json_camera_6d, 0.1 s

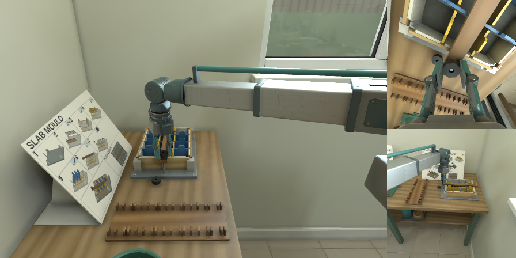R -106 83 871, -1 89 45, 87 -21 44, 29. Base. Camera 567, 1 -89 -45
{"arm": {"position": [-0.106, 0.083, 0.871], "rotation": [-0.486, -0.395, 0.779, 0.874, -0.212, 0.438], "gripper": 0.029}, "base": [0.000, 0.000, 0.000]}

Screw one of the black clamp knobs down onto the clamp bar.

{"arm": {"position": [-0.107, 0.082, 0.872], "rotation": [0.172, -0.441, 0.881, 0.985, 0.085, -0.149], "gripper": 0.023}, "base": [0.000, 0.000, 0.000]}
